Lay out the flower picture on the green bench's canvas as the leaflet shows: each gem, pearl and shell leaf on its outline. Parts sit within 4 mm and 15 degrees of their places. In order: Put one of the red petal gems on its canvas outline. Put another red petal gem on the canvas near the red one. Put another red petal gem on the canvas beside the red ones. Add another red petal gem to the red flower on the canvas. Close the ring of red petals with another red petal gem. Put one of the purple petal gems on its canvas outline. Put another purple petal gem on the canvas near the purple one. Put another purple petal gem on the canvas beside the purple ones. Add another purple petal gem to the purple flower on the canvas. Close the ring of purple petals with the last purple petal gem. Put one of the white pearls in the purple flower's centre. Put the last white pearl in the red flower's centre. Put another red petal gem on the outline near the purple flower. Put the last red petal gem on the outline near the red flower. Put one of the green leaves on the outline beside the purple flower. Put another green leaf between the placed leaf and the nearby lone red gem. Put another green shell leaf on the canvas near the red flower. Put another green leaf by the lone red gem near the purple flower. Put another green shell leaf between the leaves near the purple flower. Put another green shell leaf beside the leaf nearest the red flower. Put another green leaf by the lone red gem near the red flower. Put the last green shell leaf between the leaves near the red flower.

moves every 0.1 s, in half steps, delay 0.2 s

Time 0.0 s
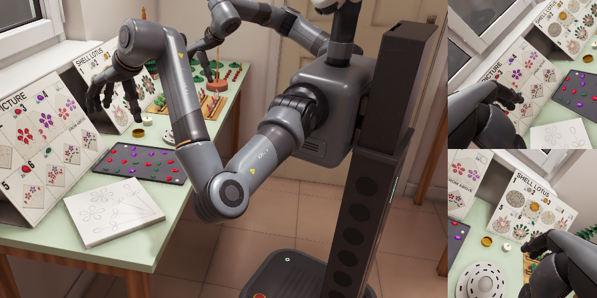C530 R478613561500600500417500556096t517487622i529606624m506607625r482607621e559580612 L437602463500600500583500444096t517513622i529394623m506393625r482393621e498619402

hold
R511500509
R526500522
R546500539
R567500555
R580500568
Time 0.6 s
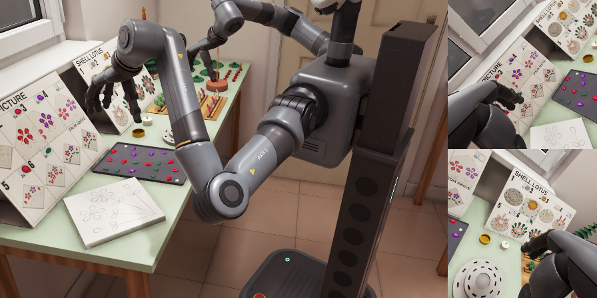C530 R481613564499600500417500556096t517487622i529606623m506607625r482607621e562580614 L437603463500600500583500444096t517513622i529394623m506393625r482393621e498619402

R587498575
R589498576
R590500575
R590500575
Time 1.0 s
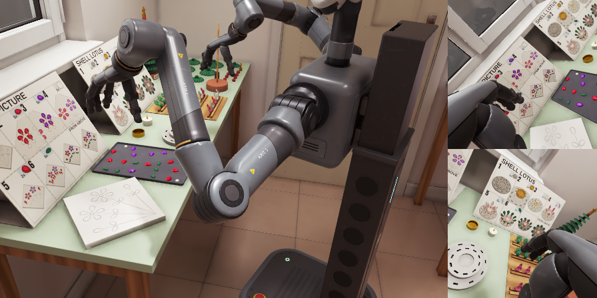C530 R498613579499600500417499556096t517487622i529606623m506607625r482607621e583581622 L437602463500600500583500444096t517513622i529394623m506393625r482393621e498619402

R589500576
R587500575
R590500575
R586498573
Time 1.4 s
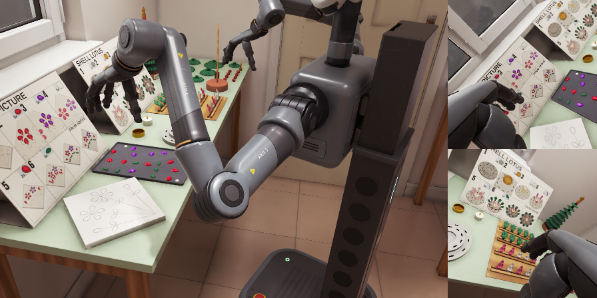C530 R518613596499600500417499556096t517487622i529606623m506607625r482607621e615579621 L437602463500600500583500444096t517513622i529394623m506393625r482393621e498619402

R581498569498502499500e602454397
R567498558
R550500544
R531502530
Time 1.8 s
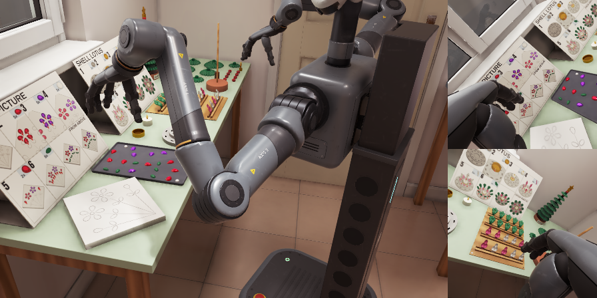C530 R536613611499600500417499556096t517487622i529606623m506607625r482607621e643568601 L437602463500600501583500444096t517513622i529394623m506393625r482393621e498619402

hold
R502500501500500500500 L500500500
hold
R500500500
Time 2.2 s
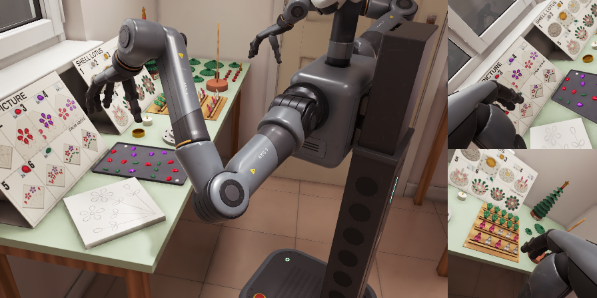C530 R541613616499600500417500556096t517487622i529606623m506607625r482607621e650566593 L437602463500600500583500444096t517513622i529394623m506393625r482393621e498619402

R500494500 L500494500
R500482500e499482502 L500482500e500482500
R500466500e500464500 L500466500e500466500
R500454500e500456500 L500454500e500454500
R500446500e500458500 L500446500e496450500
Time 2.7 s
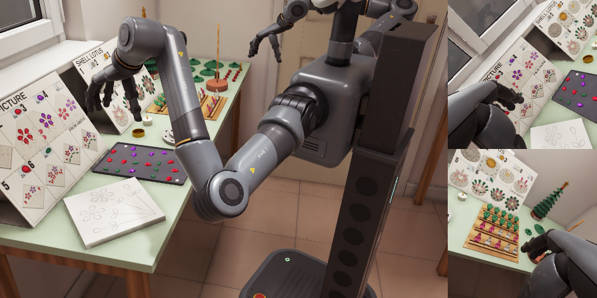C530 R541611616499600500417500556096t517487622i529606623m506607625r482607621e650565593 L437601463500600500583500444096t517513622i529394623m506393625r482393621e498617402

R500450500e500460500 L500450500e497454501
R502462501e500460500 L500460500e500462500
R500462500e500458500 L500462500e502462501
R500458500e500458500 L502460501e500458500
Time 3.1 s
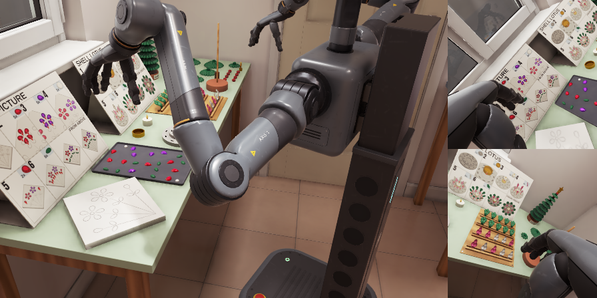C530 R541601616499600500417499556096t517487622i529606623m506607625r482607621e650556593 L437590463500600501583500444096t517513622i529394623m506393625r482393621e497607403

R500462500e500460500 L502462501e503460499
R500474500e500460500 L500472500e506470499
hold
R500498500
